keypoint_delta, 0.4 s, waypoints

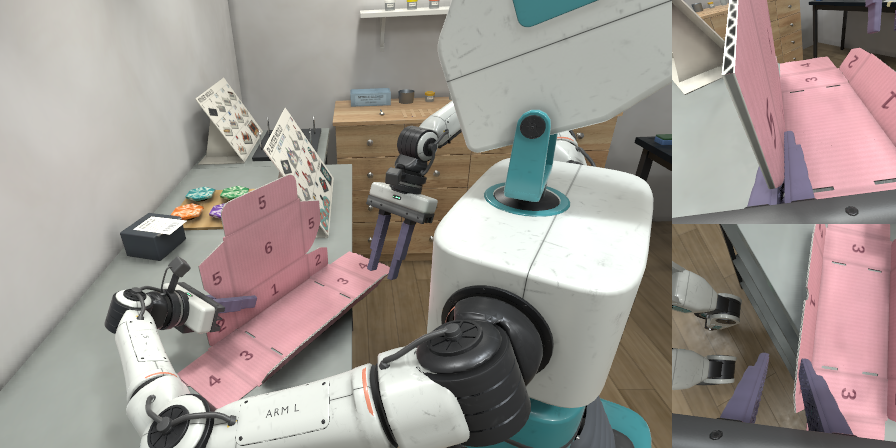R 73 517 748, -27 93 -26, -77 -5 63, 38. L -209 574 732, 56 47 68, 77 0 -64, 3. Base. Camera 625, -2 48 88, 100 4 0

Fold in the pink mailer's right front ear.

R532564526529493468481500507 L500500500497500503504500498 B500500500
